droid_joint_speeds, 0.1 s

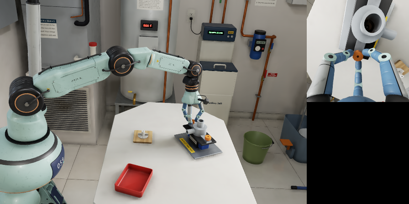R joints -24 62 40 -12 71 -164, 650 254 96, 10 -13 -99, -98 -21 -8, 26, tips 0 -21 147, 19 10 147, -16 11 145. Torso joints 302. Base. Camera 474 -980 807, -1 89 -45, 100 4 5

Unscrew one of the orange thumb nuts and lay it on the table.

[-0.01, 0.00, 0.01, 0.00, 0.00, 1.81, 0.78, 0.000, 0.000, 0.000, 0.000, 0.000, 0.000, 0.000, 0.000, 0.000, 0.000, 0.000, 0.000, 0.00]
